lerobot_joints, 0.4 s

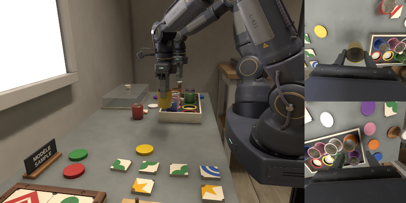R joints 31 12 3 98 -21 61 -11, 382 -441 152, 0 0 -100, -15 -99 -1, 66. L joints -35 36 3 93 -17 61 42, 416 -37 166, 1 -7 -100, -8 -99 7, 54. Torso joints 457. Base. Camera 321 740 366, 18 -94 -29, -98 -18 -3
{"right_j1.pos": 31.5, "right_j2.pos": 12.3, "right_j3.pos": 3.4, "right_j4.pos": 98.2, "right_j5.pos": -20.6, "right_j6.pos": 61.1, "right_j7.pos": -10.9, "right_grip.pos": 60, "left_j1.pos": -34.6, "left_j2.pos": 35.9, "left_j3.pos": 2.9, "left_j4.pos": 93.5, "left_j5.pos": -16.6, "left_j6.pos": 61.0, "left_j7.pos": 41.8, "left_grip.pos": 49, "t1.pos": 457.3, "forward.pos": 0.0, "left.pos": 0.0, "turn_left.pos": 0.0}

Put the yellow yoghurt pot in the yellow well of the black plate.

{"right_j1.pos": 31.5, "right_j2.pos": 12.3, "right_j3.pos": 3.4, "right_j4.pos": 98.3, "right_j5.pos": -20.6, "right_j6.pos": 61.1, "right_j7.pos": -11.0, "right_grip.pos": 60, "left_j1.pos": -44.3, "left_j2.pos": 42.9, "left_j3.pos": 5.4, "left_j4.pos": 87.6, "left_j5.pos": -15.1, "left_j6.pos": 61.5, "left_j7.pos": 50.4, "left_grip.pos": 45, "t1.pos": 457.3, "forward.pos": -0.2, "left.pos": -0.1, "turn_left.pos": 0.0}
